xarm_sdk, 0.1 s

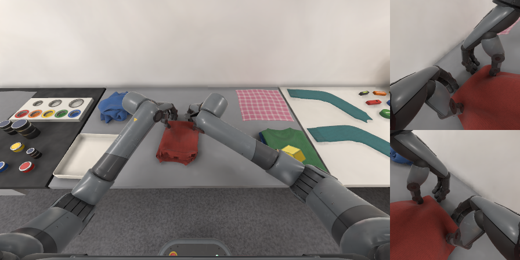R 615 10 803, -1 16 -99, 96 27 4, 36, tips 17 20 124, 26 73 125, 6 73 124, -15 73 121. L 622 111 805, 0 -17 -99, -93 36 -6, 35, tips 17 -21 123, 26 -73 125, 6 -73 125, -15 -73 121. Base. Head 0 50. Camera 125 0 1334, 64 0 -76, 0 -100 0
right.set_servo_cartesian([614.7, 9.8, 802.8, 177.9, -9.1, 105.8])
right.set_gripper_position(320)
right.move_thumb(16.7, 20.3, 123.6)
right.move_index(25.9, 72.6, 124.5)
right.move_middle(5.6, 73.3, 124.3)
right.move_ring(-14.9, 72.5, 121.0)
left.set_servo_cartesian([622.1, 110.9, 805.2, -176.3, -8.9, -111.5])
left.set_gripper_position(311)
left.move_thumb(16.7, -21.2, 123.3)
left.move_index(25.9, -72.6, 124.6)
left.move_middle(5.6, -73.2, 124.6)
left.move_ring(-14.9, -72.9, 121.0)
base.move(0.0, 0.0, 0.0)
head.move(0.0, 50.0)

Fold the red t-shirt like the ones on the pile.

right.set_servo_cartesian([615.3, 9.5, 799.3, 178.0, -9.1, 105.8])
right.set_gripper_position(239)
right.move_thumb(16.8, 24.3, 123.6)
right.move_index(25.9, 68.5, 124.5)
right.move_middle(5.6, 69.3, 124.3)
right.move_ring(-14.9, 69.5, 121.0)
left.set_servo_cartesian([622.5, 110.7, 801.6, -176.3, -9.0, -111.4])
left.set_gripper_position(236)
left.move_thumb(16.7, -24.3, 123.3)
left.move_index(25.9, -68.6, 124.6)
left.move_middle(5.6, -69.2, 124.6)
left.move_ring(-14.9, -68.9, 121.0)
